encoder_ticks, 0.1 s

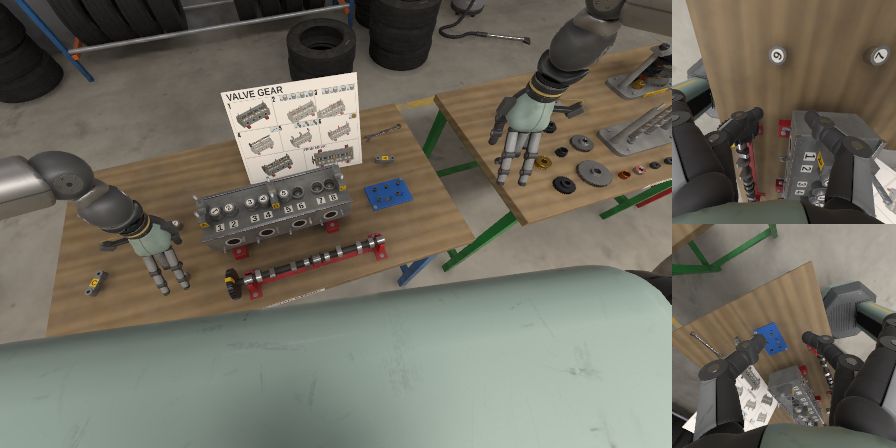R joints 122 65 -127 100 -80 12 -49, 492 -442 315, -1 0 -100, -99 17 1, 42, tips 0 -31 145, 23 102 129, 0 29 147, -23 102 129. L joints 94 68 -122 116 -64 -10 -36, 401 371 148, -1 0 -100, 99 16 -1, 48, tips 0 34 145, 23 -102 129, 0 -32 147, -23 -102 129. Torso joints 858. Base. Camera 116 -8 784, 44 -6 -90, -13 -99 0
3432,2785,603,3182,1135,2180,1494,42,0,-31,145,23,102,129,0,29,147,-23,102,129,3122,2826,654,3363,1324,1930,1636,48,0,34,145,23,-102,129,0,-32,147,-23,-102,129,858,0,0,2048

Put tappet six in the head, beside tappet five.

3432,2786,603,3182,1135,2179,1494,42,0,-31,145,23,102,129,0,29,147,-23,102,129,3066,2854,636,3322,1392,1904,1560,49,0,34,145,23,-102,130,0,-32,147,-23,-102,129,858,0,0,2048
